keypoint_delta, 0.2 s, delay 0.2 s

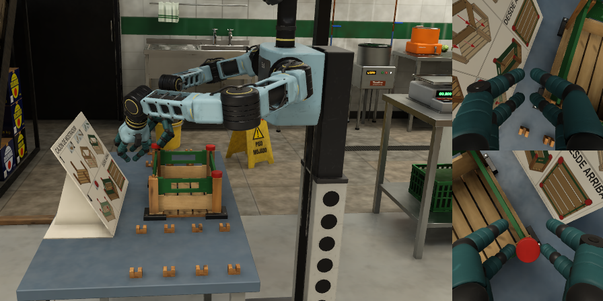R -240 504 1666, -22 85 -48, -91 0 41, 46, tips 19 -31 131, 19 31 131, -19 25 129, -19 -24 129. L -275 465 1417, -23 83 50, 90 0 43, 6, tips 19 11 131, 19 -11 131, -19 -11 131, -19 11 131. Base. Camera 665, 1 30 95, 100 -2 0

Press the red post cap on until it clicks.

R500489500496499501504499497t500500500i500500500m500505502r500493502 L500500500496500498504500502t500500500i500500500m500500500r500500500 B500500500
